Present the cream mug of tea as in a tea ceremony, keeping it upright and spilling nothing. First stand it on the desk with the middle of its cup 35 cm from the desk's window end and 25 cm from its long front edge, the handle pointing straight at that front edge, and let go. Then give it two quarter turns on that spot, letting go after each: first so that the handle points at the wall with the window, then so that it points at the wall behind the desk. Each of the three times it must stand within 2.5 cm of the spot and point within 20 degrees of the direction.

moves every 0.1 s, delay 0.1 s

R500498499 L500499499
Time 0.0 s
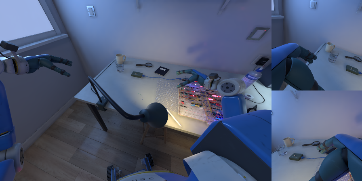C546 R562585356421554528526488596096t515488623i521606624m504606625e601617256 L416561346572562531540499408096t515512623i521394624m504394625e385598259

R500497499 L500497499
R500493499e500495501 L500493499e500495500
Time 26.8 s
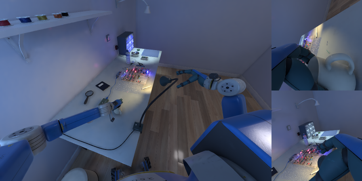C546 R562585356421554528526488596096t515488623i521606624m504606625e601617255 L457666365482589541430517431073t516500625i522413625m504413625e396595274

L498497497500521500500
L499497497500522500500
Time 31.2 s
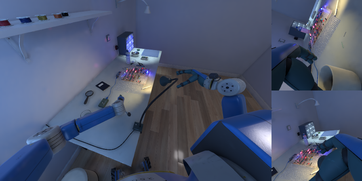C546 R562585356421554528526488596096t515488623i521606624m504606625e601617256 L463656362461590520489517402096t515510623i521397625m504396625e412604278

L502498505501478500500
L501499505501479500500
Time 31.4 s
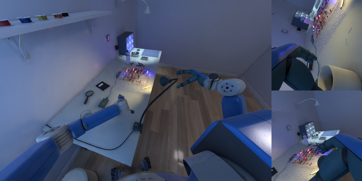C546 R562585356421554528526488596096t515488623i521606624m504606625e601617256 L463656363459590515500517401096t515510623i521397625m504396625e415604279

L498502505500480500500
L496506504500482500500
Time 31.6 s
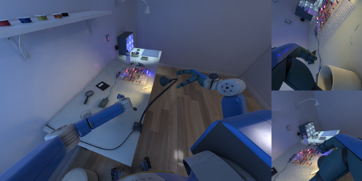C546 R562585356421554528526488596096t515488623i521606624m504606625e601617255 L463656364457590510514517403096t515510623i521397625m504396625e421605280

L493513503500486500500
L490518501500491500500
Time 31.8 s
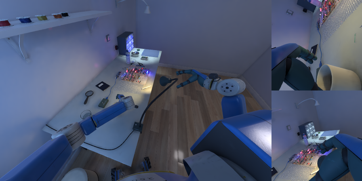C546 R562585356421554528526488596096t515488623i521606624m504606625e600617255 L462658365457590504526517405096t515510623i521397625m504396625e427605282

L488521500
L488521499501499500500
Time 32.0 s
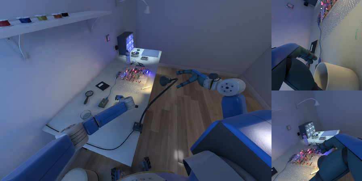C546 R562586356421554528526488596096t515488623i521606624m504606625e600617255 L460662365456590502531517406096t515510623i521397625m504396625e430606282

L490517499
L493511499e500500500
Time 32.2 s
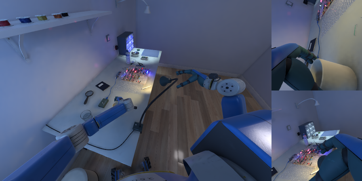C546 R562585356421554528526488596096t515488623i521606624m504606625e600617255 L458666365456590502531517407096t515510623i521397625m504396625e430607281

L496505499
hold
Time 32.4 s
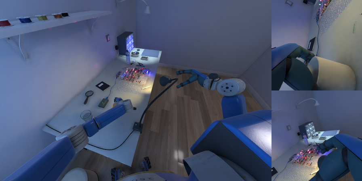C546 R562585356421554528526488596096t515488623i521606624m504606625e601617255 L457669365456590502531517407096t515510623i521397625m504396625e430608281

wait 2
Lt500491501i500506500m500505500
hold
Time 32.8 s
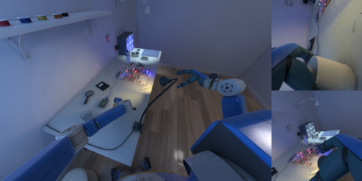C546 R562586356421554528526488596096t515488623i521606624m504606625e600617255 L457669365456590502531518407096t515510623i521397625m504396625e430607281

Lt500492501i500505500m500505500
Lt500494500i500505500m500505500
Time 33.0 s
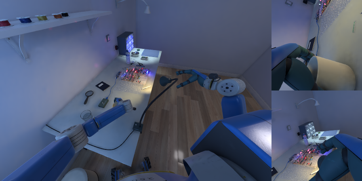C546 R562586356421554528526488596096t515488623i521606624m504606625e600617255 L457669365456590502531518407087t515503624i521402625m504399625e430607281

Lt500499500i500506500m500505500
Li500505500m500505500
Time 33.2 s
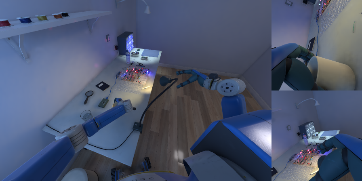C546 R562586356421554528526488596096t515488623i521606624m504606625e600617255 L457669365456590502531518407083t515501624i521404625m504402625e430607281

Li500506500m500505500
Li501500500m500505500
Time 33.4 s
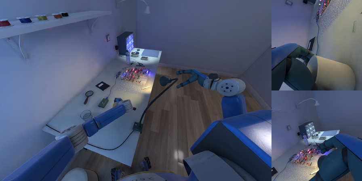C546 R562586356421554528526488596096t515488623i521606624m504606625e600617255 L457669365456590502531518407080t516501624i521408625m504405625e430607281

Li500499500m500505500
Lm500505500
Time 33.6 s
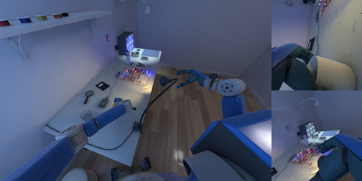C546 R562586356421554528526488596096t515488623i521606624m504606625e601617255 L457669365456590502531518407078t515501624i521409625m504409625e430607281

Lt500494501i500505501m500501500
Lt500483501i500512501m500504500
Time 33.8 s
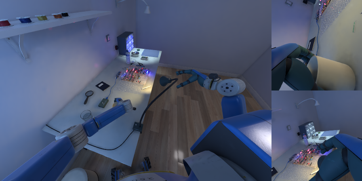C546 R562586356421554528526488596096t515488623i521606624m504606625e600617255 L457669365456590502531518407078t515501624i521408625m504410625e430607281

Lt501473500i500518500m500508499
Lt501472499i499519499m500510499
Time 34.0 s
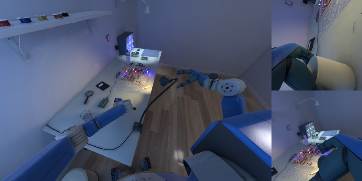C546 R562586356421554528526488596096t515488623i521606624m504606625e601617255 L457669365456590502531518407075t515499625i521409626m504410625e430607281

L500497499500501500500
L500495498500503500500
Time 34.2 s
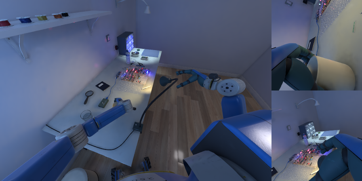C546 R562586356421554528526488596096t515488623i521606624m504606625e601617255 L457669365456590502531517407073t515498625i522410626m504410625e430607281

L500492498500507500500
L499490498500513500500
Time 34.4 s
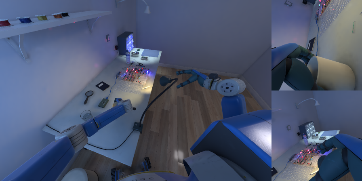C546 R562586356421554528526488596096t515488623i521606624m504606625e601617255 L457669365456590503530517406073t515499625i521411625m504411625e429607280

L499491498500518500500
L499494497500520500500
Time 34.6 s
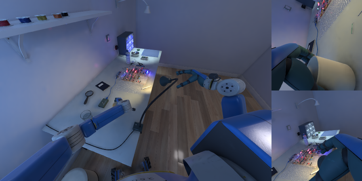C546 R562586356421554528526488596096t515488623i521606624m504606625e600617255 L457667365456590506523517404073t516499625i521411625m504411625e426607279

L499495497501521500500
L499495497501521500500
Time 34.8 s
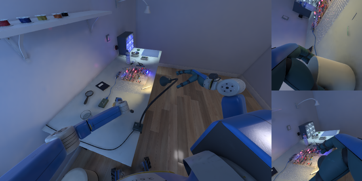C546 R562585356421554528526488596096t515488623i521606624m504606625e601617255 L457667365458590511509517402073t516499625i521411625m504411625e420607278

L499496497500522500500e472491495
L500497497500521500500e474489497
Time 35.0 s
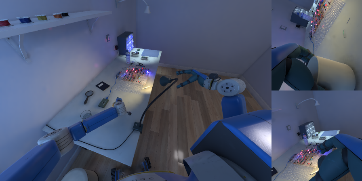C546 R562585356421554528526488596096t515488623i521606624m504606625e601617255 L457666365459590518495518402073t516499625i521411625m504411625e415606276

L499497498500521500500
L499497498500521499500
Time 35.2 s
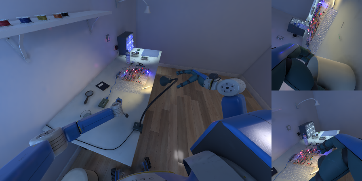C546 R562585356421554528526488596096t515488623i521606624m504606625e601617255 L457666365462590524481517403073t516499625i521411625m504411625e409604275

L499497498500522499500
L499497497500521499500
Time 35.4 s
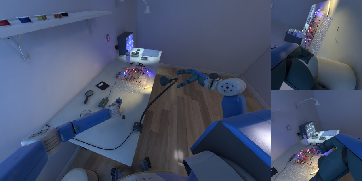C546 R562585356421554528526488596096t515488623i521606624m504606625e601617255 L457666365466590529467517407073t516499625i521411625m504411625e405602275

L499497497500521500500
L499497498500521500500
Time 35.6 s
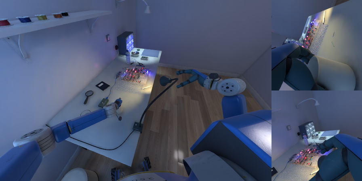C546 R562585356421554528526488596096t515488623i521606624m504606625e601617255 L457666365471590533454517413073t516499625i521411625m504411625e401599274

L498497499500521500500
L498498498500521500500e488474509
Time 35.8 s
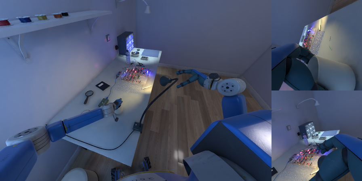C546 R562585356421554528526488596096t515488623i521606624m504606625e601617255 L458666365477590538439517423073t516499625i521411625m504411625e396594275

L498498498500521500500
L499497498500522500500
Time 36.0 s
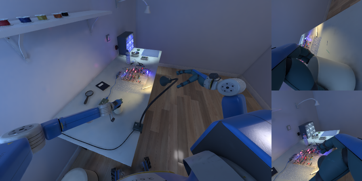C546 R562585356421554528526488596096t515488623i521606624m504606625e601617255 L457666365481590540431517430073t516499625i521411625m504411625e395592275

L499497498500522499500
L499498498500521499500
